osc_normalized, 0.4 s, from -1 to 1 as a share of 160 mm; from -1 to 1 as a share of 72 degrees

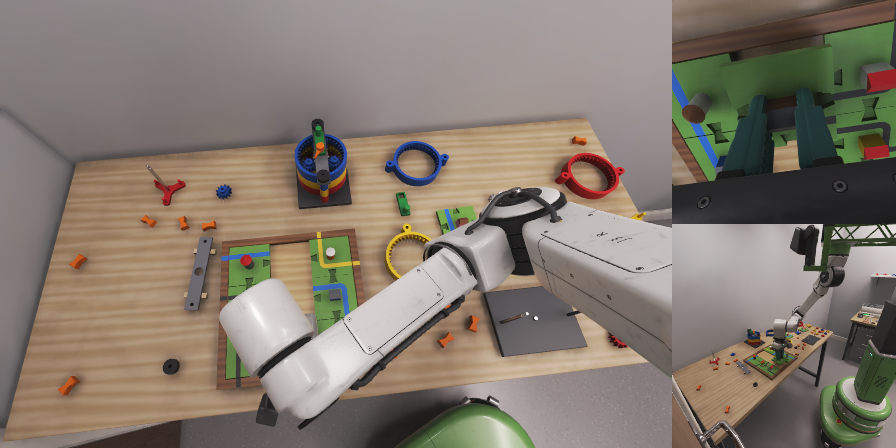R 577 202 65, 0 0 -100, 40 92 0, 22. Base. Head -30 65. Camera 495 165 645, 37 -21 -91, -50 -87 0

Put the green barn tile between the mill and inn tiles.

[-0.006, 0.004, -0.097, 0.000, 0.000, 0.000, 0.67, 0.000, 0.000, 0.000, 0.000, 0.000]
